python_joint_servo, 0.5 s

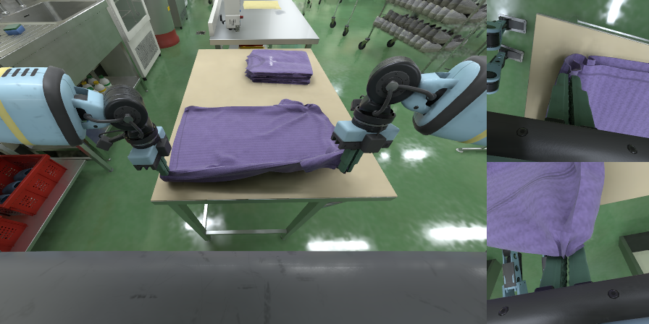R joints 116 54 -87 110 -78 100 55, 427 -267 929, -26 -1 -97, 4 -100 -1, 5. L joints 133 47 -118 112 -82 73 152, 451 235 873, -9 0 -100, 100 3 -9, 2. Torso joints 397. Base. Head 0 55. Camera 190 0 1290, 57 0 -82, 0 -100 0
right.servo_j([2.019, 0.945, -1.525, 1.926, -1.366, 1.744, 0.958])
right.gripper.move(0.005)
left.servo_j([2.320, 0.822, -2.063, 1.960, -1.423, 1.274, 2.657])
left.gripper.move(0.002)
torso.move(0.397)
base.move(0.000, 0.000, 0.000)
head.move(0.000, 0.961)

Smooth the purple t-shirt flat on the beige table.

right.servo_j([2.035, 0.924, -1.515, 1.884, -1.353, 1.767, 0.942])
right.gripper.move(0.000)
left.servo_j([2.343, 0.807, -2.033, 1.901, -1.373, 1.320, 2.608])
left.gripper.move(0.005)
